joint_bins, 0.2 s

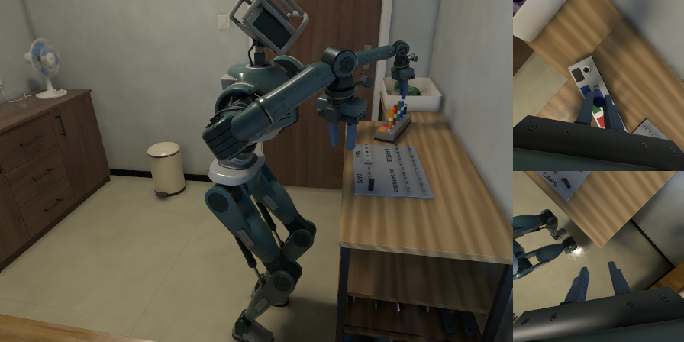R joints 119 75 -87 110 -67 107 -24, 369 -335 1112, 8 15 -98, 91 -42 1, 36. L joints 87 66 -71 48 -106 89 18, 503 648 980, 18 14 -97, 61 -79 0, 18. Torso joints 353. Base. Camera 488 -1220 1486, -33 83 -45, 93 35 -5

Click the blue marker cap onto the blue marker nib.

128 128 128 128 128 128 128 84 121 130 128 132 131 123 130 0 128 128 128 128
